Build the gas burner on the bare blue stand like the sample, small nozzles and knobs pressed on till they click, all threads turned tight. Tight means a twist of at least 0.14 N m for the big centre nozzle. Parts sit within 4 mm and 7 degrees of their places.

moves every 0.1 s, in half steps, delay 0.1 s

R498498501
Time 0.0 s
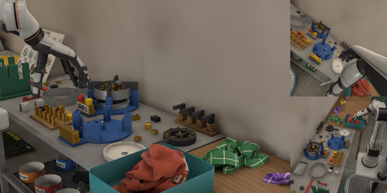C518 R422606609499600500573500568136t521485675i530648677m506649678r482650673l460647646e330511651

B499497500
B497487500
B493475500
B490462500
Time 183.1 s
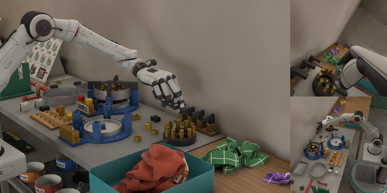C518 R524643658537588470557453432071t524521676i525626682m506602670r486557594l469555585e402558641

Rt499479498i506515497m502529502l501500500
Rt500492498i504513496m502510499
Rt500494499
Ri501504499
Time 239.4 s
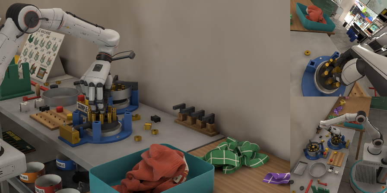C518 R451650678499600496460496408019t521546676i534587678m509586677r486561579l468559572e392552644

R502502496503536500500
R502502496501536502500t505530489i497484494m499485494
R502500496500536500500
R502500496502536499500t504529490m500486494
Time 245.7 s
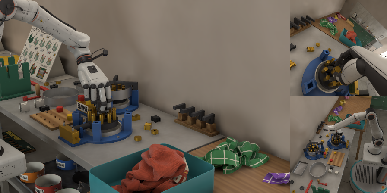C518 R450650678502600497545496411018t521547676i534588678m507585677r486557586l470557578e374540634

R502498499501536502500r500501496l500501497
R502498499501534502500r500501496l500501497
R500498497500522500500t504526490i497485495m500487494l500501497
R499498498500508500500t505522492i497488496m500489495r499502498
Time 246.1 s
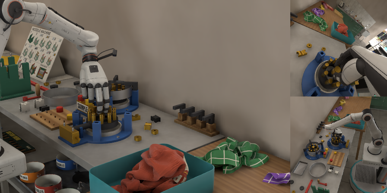C518 R450650678501600497522496402018t519547676i535587678m508586677r486558581l469559574e379543638

Rt505521493
Rt506524492i497487496m500488495r499502499
R499498498501504502500t506527490i497486495m500486494
R499498498501516502500
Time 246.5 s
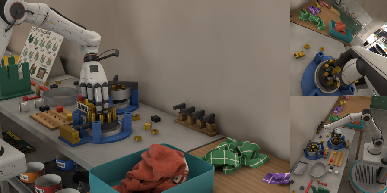C518 R450650678501600496520496402019t520546676i534587678m509586677r485560580l469559572e379543638

R499498498500530500500
R502498499500536500500t506529490i497485495
R500498497500538500500t507530489m499485494
R500498497502538499500t508530489
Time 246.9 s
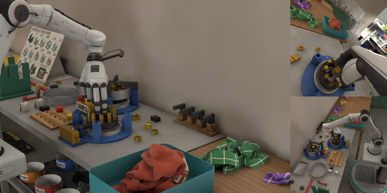C518 R451650678500600496499496400018t518546676i535587678m509586677r485560580l469559572e384547642

R499498498503534500500t509529490
R499498498501522502500t510528491m499486494
Rt510527491i496487496
Rt510525492
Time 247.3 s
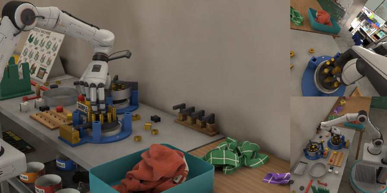C518 R451650678499600496479496402018t518547676i535586678m508586678r485560580l469559572e387549643

Rt510524492i497488496m500487495
R499498498500504500500t510523492m500488495
R500498497500518500500t510522493i497488496m500489495
R500498497500530500500
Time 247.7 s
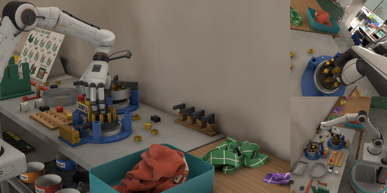C518 R451650678499600496477496403018t518546676i535587678m508586678r485560580l469559572e388550643

R500498497503538500500t511523493
R500498497503540500500
R502498496500538500500t512523492i497486495
R500498497500536500500
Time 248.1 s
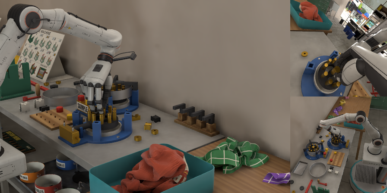C518 R451650678499600497452496412017t517547676i534588678m509583677r485560580l469559572e393553643

R500498497501524502500
Rt513526491i496481494m500494498
Rt513527490i496480493m500494498
hold
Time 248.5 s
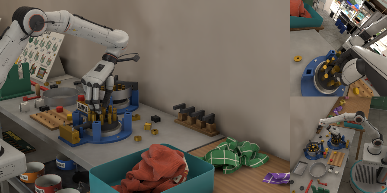C518 R450650678497600497441496420015t518548675i534590678m509580676r485560580l469559572e395554643

Rt510520493i497485495m500496498
Rt503507498i499495498m500499499
Rt500499500i500501500m500501500
Rt500499500i500501500m500501500
Rt501498500i500502500m500502500
Rt501498500i500502500m500503500
Rt501495501i500505500m500508501r500499502l500499502
Rt502493501i499502500m500511502r501496504
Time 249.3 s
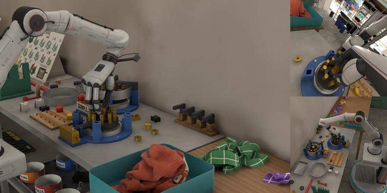C518 R451650678497600497440496420023t518544675i534593678m508584676r485560580l469559572e395554643

Rt503494501m500511502r500498508l501497507
Rt503498501m500505501r500499506l501499504
R499498498500496500500m500501500r500500504l502497505
R499496498500484500500r500500503l501498504
